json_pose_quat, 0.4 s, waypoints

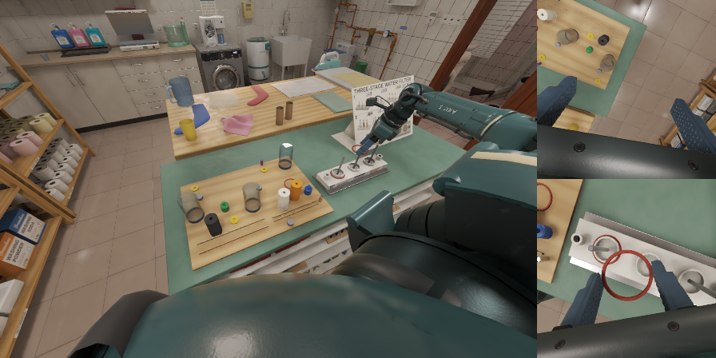R 355 -639 166, 32 14 -94, 39 -92 0, 57. L 415 28 570, 0 0 -100, 0 100 0, 110. Base. Head -34 46. Camera 95 -46 564, 58 -39 -72, -57 -82 0
{"right": {"position": [0.355, -0.639, 0.166], "rotation": [0.038, -0.964, -0.198, -0.174], "gripper": 0.057}, "left": {"position": [0.415, 0.028, 0.570], "rotation": [0.001, -0.001, 1.000, -0.001], "gripper": 0.110}, "base": [0.000, 0.000, 0.000], "head": [-0.601, 0.800]}

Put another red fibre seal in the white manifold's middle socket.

{"right": {"position": [0.366, -0.669, 0.110], "rotation": [0.028, -0.968, -0.176, -0.175], "gripper": 0.054}, "left": {"position": [0.416, 0.028, 0.569]}, "head": [-0.598, 0.797]}
